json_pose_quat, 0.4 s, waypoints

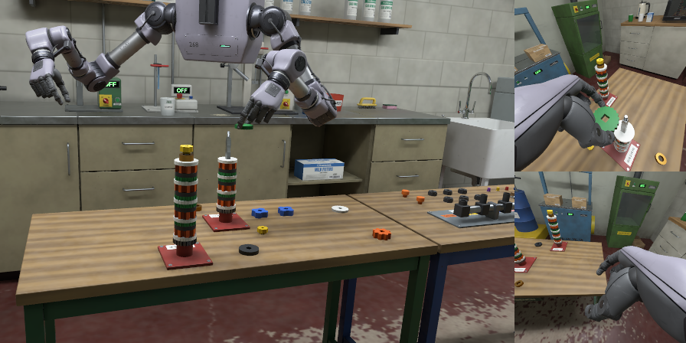R 483 -317 323, -18 42 -89, 95 31 -5, 40, tips 15 9 124, 24 84 126, 5 43 74, -11 40 66, -27 38 59. L 456 277 302, -1 -45 -89, -100 -8 5, 32, tips 15 -12 125, 23 -73 126, 5 -45 64, -12 -42 58, -28 -39 52. Base. Camera 1703 708 493, -93 -29 -24, -31 95 6
{"right": {"position": [0.483, -0.317, 0.323], "rotation": [0.202, -0.575, -0.784, -0.118], "gripper": 0.040, "thumb": [0.015, 0.009, 0.124], "index": [0.024, 0.084, 0.126], "middle": [0.005, 0.043, 0.074], "ring": [-0.011, 0.040, 0.066], "little": [-0.027, 0.038, 0.059]}, "left": {"position": [0.456, 0.277, 0.302], "rotation": [0.173, 0.719, -0.655, 0.153], "gripper": 0.032, "thumb": [0.015, -0.012, 0.125], "index": [0.023, -0.073, 0.126], "middle": [0.005, -0.045, 0.064], "ring": [-0.012, -0.042, 0.058], "little": [-0.028, -0.039, 0.052]}, "base": [0.000, 0.000, 0.000]}

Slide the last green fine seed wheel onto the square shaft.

{"right": {"gripper": 0.039, "index": [0.023, 0.084, 0.125], "middle": [0.005, 0.043, 0.073]}, "left": {"position": [0.457, 0.250, 0.302], "rotation": [0.173, 0.721, -0.652, 0.157], "gripper": 0.016, "thumb": [0.017, -0.020, 0.124], "index": [0.022, -0.065, 0.124], "ring": [-0.011, -0.041, 0.059], "little": [-0.027, -0.039, 0.053]}}
